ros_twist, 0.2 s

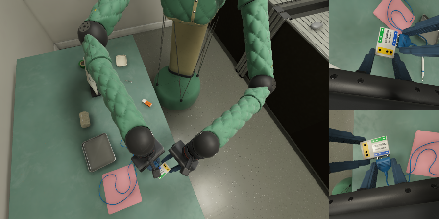R 988 104 148, 12 22 -97, 86 -51 -1, 31. L 971 162 132, 39 -48 -79, -49 -83 26, 39. Camera 1072 156 830, -44 -11 -89, -31 95 3

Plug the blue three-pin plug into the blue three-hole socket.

right_twist: {linear: {x: 0.007, y: 0.018, z: -0.008}, angular: {x: 0.06, y: -0.02, z: 0.03}}
right_gripper: {position: 0.000}
left_twist: {linear: {x: -0.002, y: -0.007, z: 0.005}, angular: {x: -0.05, y: 0.01, z: -0.06}}
left_gripper: {position: 0.030}
